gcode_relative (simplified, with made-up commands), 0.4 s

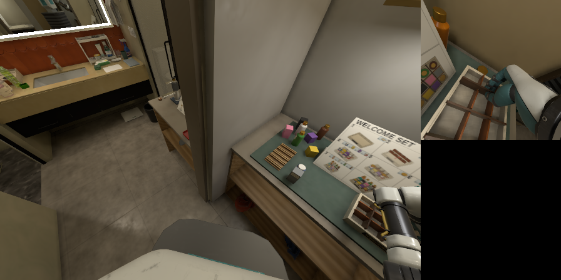R 289 -714 71, 0 -8 -100, -67 -74 6, 0, tips 15 38 124, 24 52 126, 6 53 124, -10 43 55, -22 42 51. Base. Camera 69 9 717, 65 13 -75, 20 -98 0

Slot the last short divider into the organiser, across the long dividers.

G91 G1 X0.7 Y1.8 Z-1.8 A-0.5 B0.4 C0.5 S0.0
